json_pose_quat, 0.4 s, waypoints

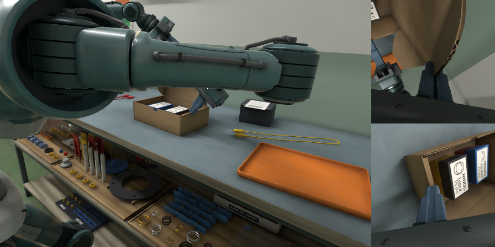R 488 -112 84, 0 59 -81, 0 81 59, 0. L 566 17 261, 49 -64 -59, 77 1 64, 2. Base. Camera -111 -560 307, 73 59 -34, 64 -77 4
{"right": {"position": [0.488, -0.112, 0.084], "rotation": [0.001, -0.001, 0.951, 0.310], "gripper": 0.000}, "left": {"position": [0.566, 0.017, 0.261], "rotation": [0.455, 0.704, 0.545, -0.002], "gripper": 0.002}, "base": [0.000, 0.000, 0.000]}

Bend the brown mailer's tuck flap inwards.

{"right": {"position": [0.487, -0.113, 0.075], "rotation": [-0.002, 0.000, 0.953, 0.302]}, "left": {"position": [0.563, 0.017, 0.240], "rotation": [0.558, 0.689, 0.439, 0.148], "gripper": 0.000}}
